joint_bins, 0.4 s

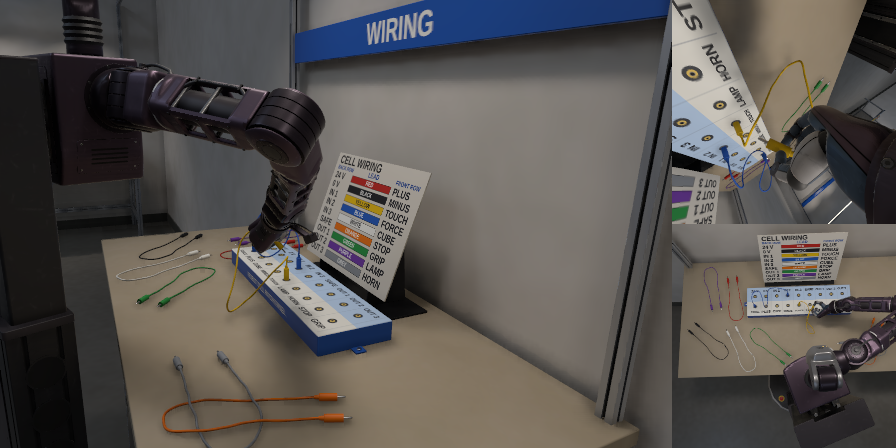R joints 78 81 -122 127 -65 13 5, 363 -171 165, 80 51 -32, -58 54 -61, 2, tips 15 28 90, 15 47 91, 6 38 53, -8 36 47, -18 35 43. Torso joints 781. Base. Camera -324 -991 481, 71 66 -25, 68 -73 3

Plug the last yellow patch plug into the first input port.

100 93 139 142 170 41 128 0 128 128 128 128 128 128 128 128 128 128 128 128 128 128 128 128 128 128 128
